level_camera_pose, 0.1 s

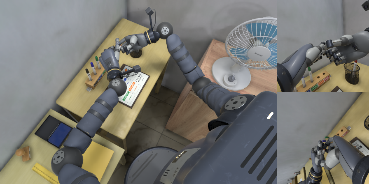R -67 628 506, -71 3 -71, -56 58 59, 11, tips 17 28 106, 18 65 108, 6 43 74, -10 41 66, -22 39 59. L -81 677 536, 12 62 78, 56 60 -57, 0, tips 63 -91 87, 22 -43 68, 5 -48 61, -13 -44 54, -29 -45 53. Base. Camera 869, 3 90 44, 100 -4 0
R483657377429503429444558559011t500500500i500500500m500500500r500500500l500500500 L480669384512562578556560443000t500500500i500500500m500500500r500500500l500500500 B500500500

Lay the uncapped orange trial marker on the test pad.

R483657377429504429444558559004t500505501i500495500 Lt500501501i501497495m500498499r500499499
